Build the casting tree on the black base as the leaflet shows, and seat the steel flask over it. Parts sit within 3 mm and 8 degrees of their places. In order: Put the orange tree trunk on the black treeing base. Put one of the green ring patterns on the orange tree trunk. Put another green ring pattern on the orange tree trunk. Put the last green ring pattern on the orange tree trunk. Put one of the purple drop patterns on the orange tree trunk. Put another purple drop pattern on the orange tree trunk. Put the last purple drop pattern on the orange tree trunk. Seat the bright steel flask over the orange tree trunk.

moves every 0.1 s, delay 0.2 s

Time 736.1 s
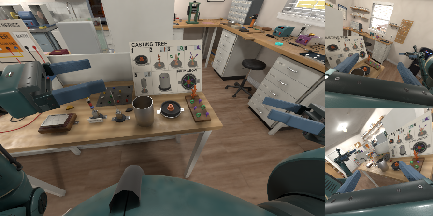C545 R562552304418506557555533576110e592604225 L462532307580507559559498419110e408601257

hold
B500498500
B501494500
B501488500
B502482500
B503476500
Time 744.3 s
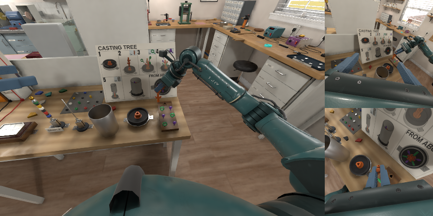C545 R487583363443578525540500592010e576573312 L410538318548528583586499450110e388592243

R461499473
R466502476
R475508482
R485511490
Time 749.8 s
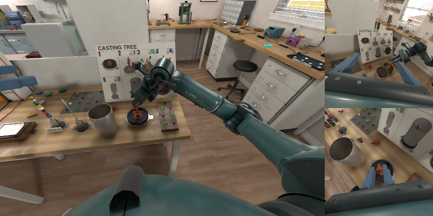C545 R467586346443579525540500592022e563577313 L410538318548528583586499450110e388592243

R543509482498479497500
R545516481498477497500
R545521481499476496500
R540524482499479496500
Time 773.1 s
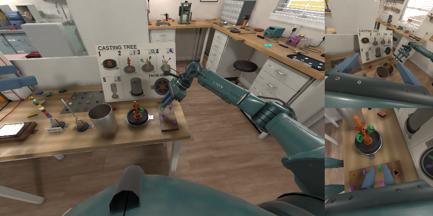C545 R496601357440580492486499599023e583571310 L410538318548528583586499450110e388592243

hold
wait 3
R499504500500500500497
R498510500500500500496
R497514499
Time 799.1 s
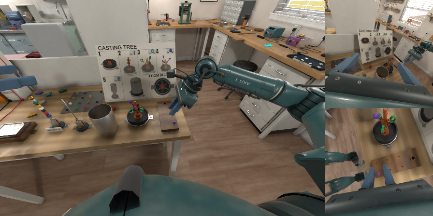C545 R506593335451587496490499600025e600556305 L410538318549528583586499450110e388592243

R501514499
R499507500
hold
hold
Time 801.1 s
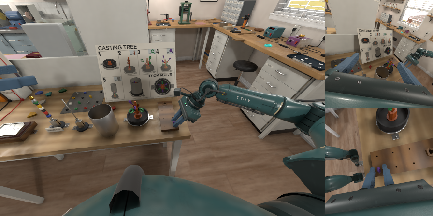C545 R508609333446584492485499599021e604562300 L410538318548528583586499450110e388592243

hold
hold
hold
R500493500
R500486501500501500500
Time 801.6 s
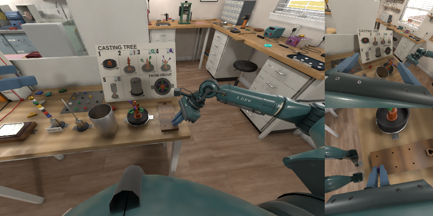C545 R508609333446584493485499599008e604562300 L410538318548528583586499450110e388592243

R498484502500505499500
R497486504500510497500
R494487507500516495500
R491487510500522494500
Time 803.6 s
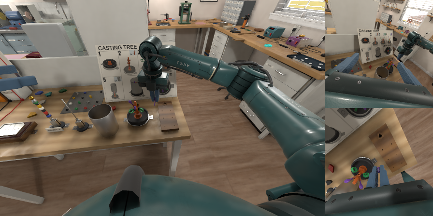C545 R487588349500600503597501474008e558548323 L410538318548528583587499450110e388592243

R480497506494529505500e483500500
R481499505496524504500e486502499
R484502503497518504500
R488504501498513503500
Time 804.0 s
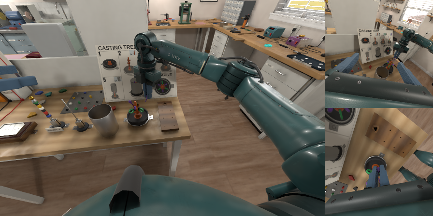C545 R478586352493600493575501433008e550545323 L410538318548528583586499450110e388592243

R491506498499508502500
R493507497
R496504498500501501500
R499502499
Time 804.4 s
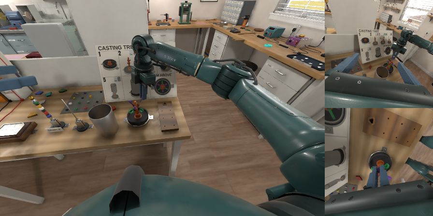C545 R473588352488599492562501422008e546547323 L410538318548528583586499450110e388592243

hold
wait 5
R499502499
R498503498
R498503498
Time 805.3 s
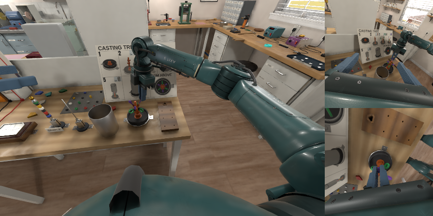C545 R473589352487599492562502421008e546547323 L410538318548528583586499450110e388592243

R498502499
R498502499
R498503498
R498503498
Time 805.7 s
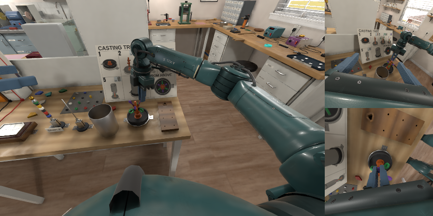C545 R472590351487599492562502421008e546548323 L410538318548528583586499450110e388592243

R498503498
R498503499
R498503499
R498503499
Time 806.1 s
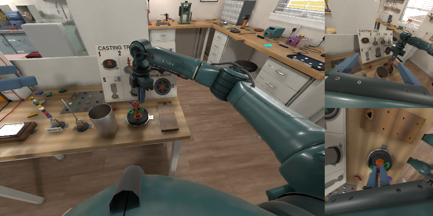C545 R471591350487599492562502421008e545549322 L410538318548528583586499450110e388592243

R499502499
hold
hold
R500501500500499500511
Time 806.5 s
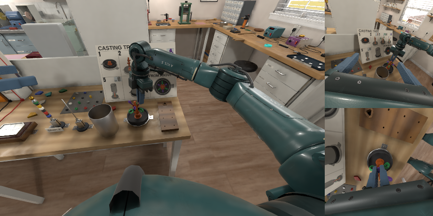C545 R470592350487599492562502421008e545549322 L410538318548528583586499450110e388592243

hold
hold
hold
R500498500
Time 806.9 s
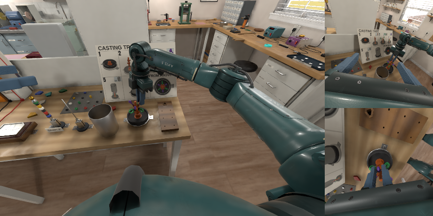C545 R471592350487599492562502422019e545549322 L410538318548528583586499450110e388592243

R500493500
R501486500
R505481499502501500500
R511480498505501500500
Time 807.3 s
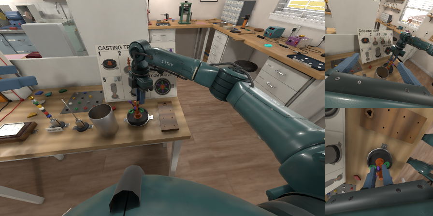C545 R471590350487599492562502422019e545549322 L410538318548528583586499450110e388592243

R522481495509501501500
R533483492512502502500
R539486490515502502500
R539489490516502502500
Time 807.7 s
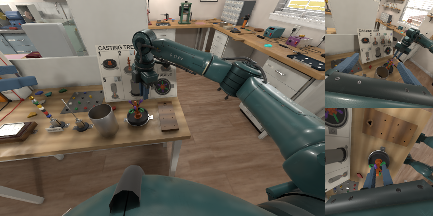C545 R478582348486599502561510421019e552545323 L410539318549528583586499450110e388592243

R538492490517502502500
R539494491517503502500
R541495491517503502500
R541495491516502502500
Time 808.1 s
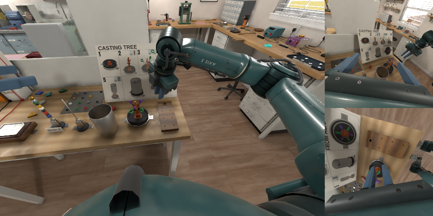C545 R494578344483595527558532425019e573545320 L410538318549528583586499450110e388592243

R541496491515502501500
R538497492513502501500
R531499494508501501500
R522499496504500500500
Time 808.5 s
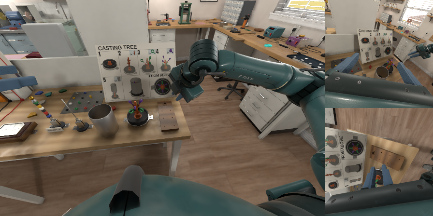C545 R511576341481585549554551432019e593545312 L410538318549528583586499450110e388592243

R511499498502500500500
R503500500
hold
hold
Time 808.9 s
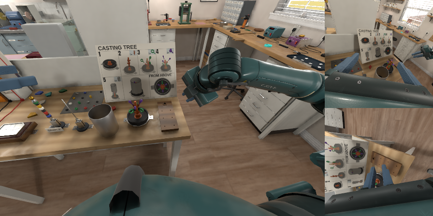C545 R519575339480582554553555436019e604546304 L410538318549528583586499450110e388592243

hold
L501500501
L504501502499500500500
L509502505497501500500
L514502507495501500500
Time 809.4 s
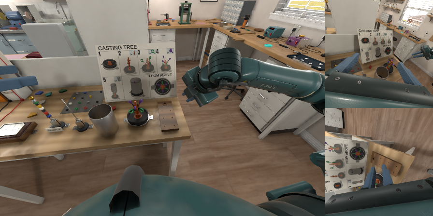C545 R519575339480582554553555435019e604546304 L410539318548529583586499450110e388592243

L517504509493501500500
L521505510492501500500
L524507511491500500500e495488510
L526510511490500501500e493486510
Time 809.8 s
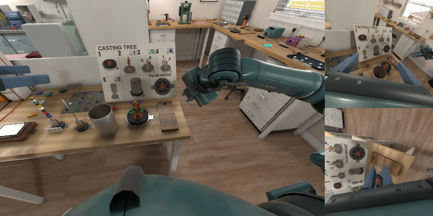C545 R519575339480582554553555435019e604546304 L416540322550535579586494449110e387590246

L528512510489499501500e493485511
L528515510488498502500e494483513
L527517510487496503500e494481513
L524520508487495504500e494481512
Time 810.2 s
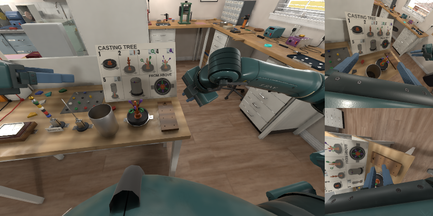C545 R519575339480582554553555435019e604546304 L428544326548548573586487451110e385584251

L522523506488494504500e493481509
L519526505488492505500e493479509
L514526504489491506500e494479509
L509527503490490506500e494479507
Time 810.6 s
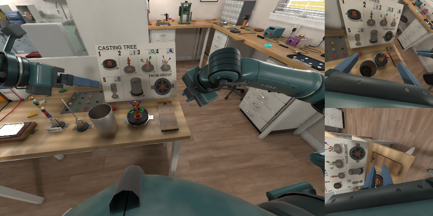C545 R519575339481582554553555435019e604546304 L438554330539563566591484461110e382576256

L504528502491489506500e494480505
L501527501492489506500e495480505
L497525500493489506500e495481504
L494523499494489506500e495483502
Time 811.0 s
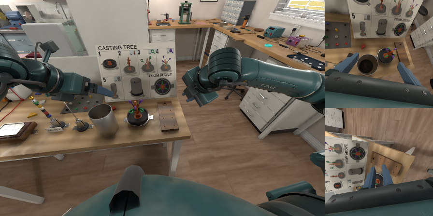C545 R519575339480582554553555435019e604546304 L441566331523576561597488478110e379567259

L492521498495490505500e496485501
L491519498496491505500e497487501
L491516499497491504500e497488501
L492512499498493503500e497489500
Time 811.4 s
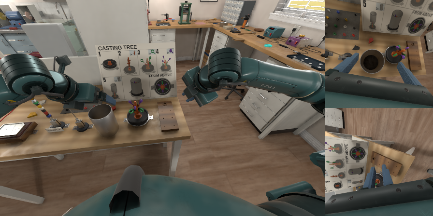C545 R519575339480582554553555435019e604546304 L438576331507582557600495495110e377560260

L493510498499494503500e497493499
L495507498499496502500e499496500
hold
L499501500
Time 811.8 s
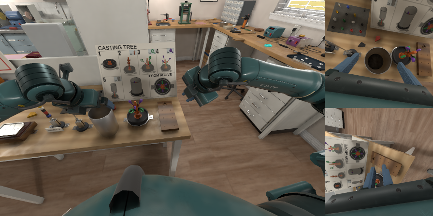C545 R519575339480582554553555435019e604546304 L435581330498584555600499505110e376555260

hold
hold
L502507503
L503514505
L502519505501500501500
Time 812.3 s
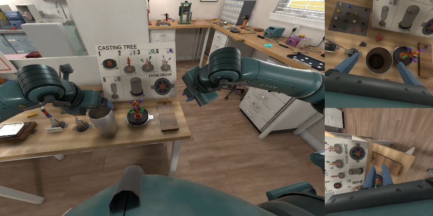C545 R519575339480582554553555435019e604546304 L435581330497584554600500506110e376555260

L501521504
L500522504
L500522504
L500519504
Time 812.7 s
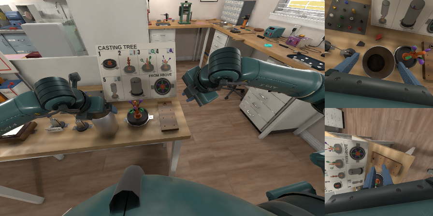C545 R519575339480582554553555435019e604546304 L435588332496583555600501506110e377558261

L500514503
L500507501
hold
hold
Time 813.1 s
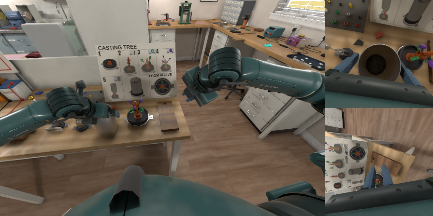C545 R519575339480582554553555435019e604546304 L435597334496583555600500506110e378562260

L500500500500500500460
L500500500500500500460
L500500500500500500460
L500500500500500500460
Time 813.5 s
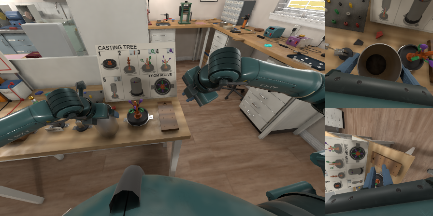C545 R519575339480582554553555435019e604546304 L435597334496583555600500506100e378562260

L500500500500500500490
L500500500500500500490
L500500500500500500490
hold
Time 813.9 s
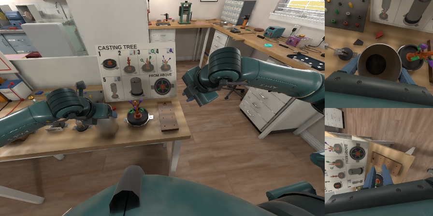C545 R519575339480582554553555435019e604546304 L435597334497583555600500506089e378562259

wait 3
L500492500
L500482500
L500469501
L501460500
L501454500
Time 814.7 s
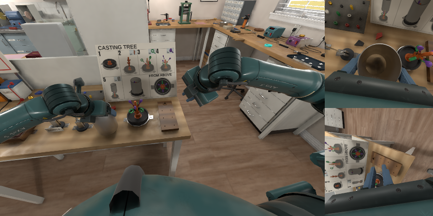C545 R519575339480582554553555435019e604546304 L435594334497584555600500506089e378561260

L501452500e501476510
L503452502500501500500
R500500499 L507455503500502500500
L517462507501503500500
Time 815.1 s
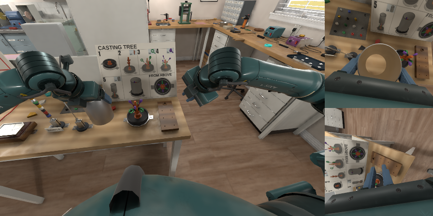C545 R519575339480582554553555435019e604546304 L436574334497584555600500506089e378553264

L525472511501505500500
L531483514500507500500
L533491516500508500500
L534497516501508500500
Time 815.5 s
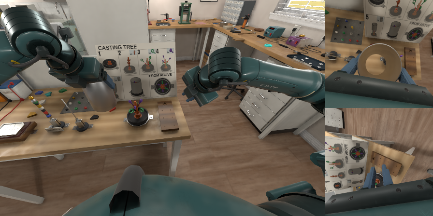C545 R519575339480582554553555435019e604546304 L443560338500584555600500499089e383545272

L533499515501507500500
L533500515501507500500
L533500514500507499500
L527500511500506499500
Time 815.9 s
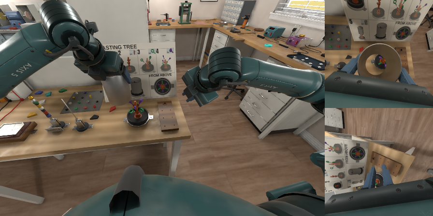C545 R519575339481582554553555435019e604546304 L456559344505584555599501490089e393544281

L519499508501505500500
L509499504
L503498501
hold
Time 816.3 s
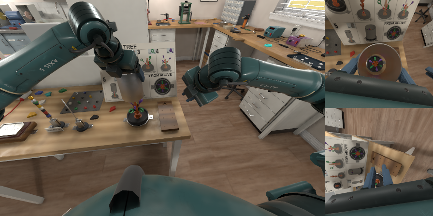C545 R519575339480582554553555435019e604546304 L468559349511583554598500480089e401543287

hold
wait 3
L500506499
L499515500
L499521500
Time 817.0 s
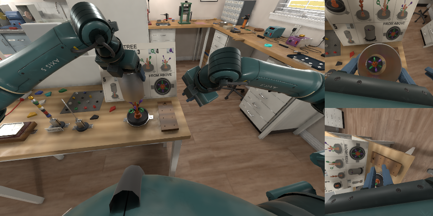C545 R519575339480582554553555435019e604546304 L468559349511583554598500480089e402543287

L500524499
L500525499
L500526499
L500526499
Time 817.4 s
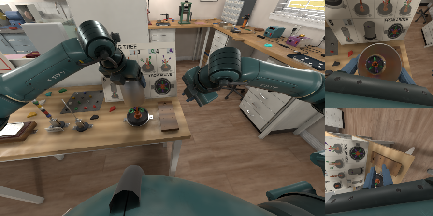C545 R519575339480582554553555435019e604546304 L468566350511583555598500480089e400548286

L500525499
L500524499
L500522499
L499516499
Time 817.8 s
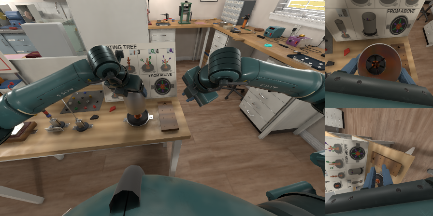C545 R519575339480582554553555435019e604546304 L468579350511583554598500480089e399554284

L500510499
L500507500
L500507500
L500507499
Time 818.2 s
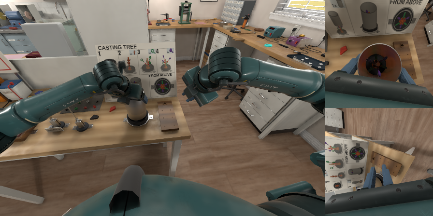C545 R519575339480582554553555435019e604546304 L468587349511583554598500480089e399558283

L500506499
L500506499
L500506500
hold
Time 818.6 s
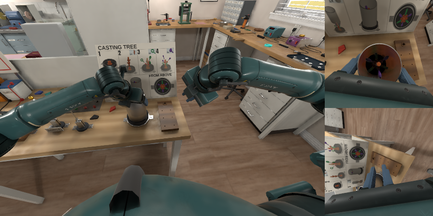C545 R519575339480582554553555435019e604546304 L468591349511583554598500480089e399560282

hold
hold
L500499500500500500500
hold
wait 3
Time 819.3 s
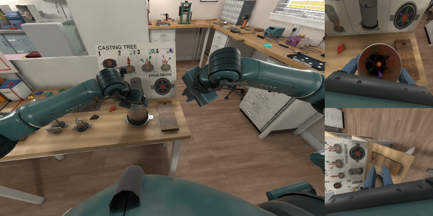C545 R519575339480582554553555435019e604546304 L468592350511583554598500480089e399561282

hold
hold
hold
L500500500500500500521
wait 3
L500499499
